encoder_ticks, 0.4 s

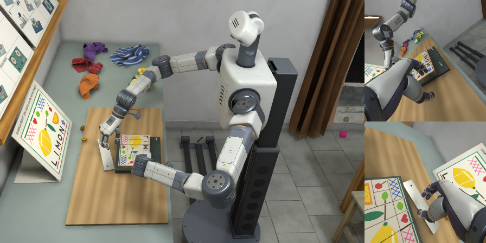R joints 65 24 -80 86 54 -54 24, 603 -1 884, 0 0 -100, 75 66 0, 36, tips 15 21 125, 23 72 125, 6 72 125, -10 40 66, -21 39 59. L joints 59 63 -80 104 123 -49 -74, 448 176 897, 0 -25 -97, 0 97 -25, 58, tips 15 -10 124, 24 -83 126, 6 -84 126, -10 -40 66, -21 -39 59. Torso joints 729. Base. Camera 471 1316 2029, -11 -79 -61, -99 8 7
2789,2327,1141,3030,2657,1438,2317,36,15,21,125,23,72,125,6,72,125,-10,40,66,-21,39,59,2718,2763,1136,3228,3444,1493,1208,58,15,-10,124,24,-83,126,6,-84,126,-10,-40,66,-21,-39,59,729,0,0,2048

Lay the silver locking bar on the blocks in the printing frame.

2768,2286,1159,3009,2508,1353,2550,58,15,10,125,23,83,125,6,83,125,-10,40,66,-21,39,59,2713,2763,1140,3225,3453,1492,1198,58,15,-10,124,24,-83,126,6,-84,125,-10,-40,66,-21,-39,59,728,0,0,2048
